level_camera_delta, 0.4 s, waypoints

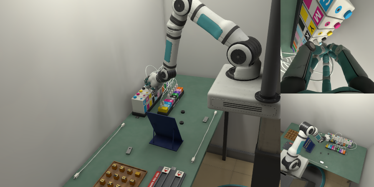R -26 782 1546, -48 58 65, -33 -81 48, 5, tips 0 -11 141, 12 -5 149, 8 6 143, -9 6 143, -12 -5 149. Base. Camera 1775, -5 48 88, 99 10 0

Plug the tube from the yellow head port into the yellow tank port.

R487523518504499500495t500504498i476509483m491493493r510492493l525509483
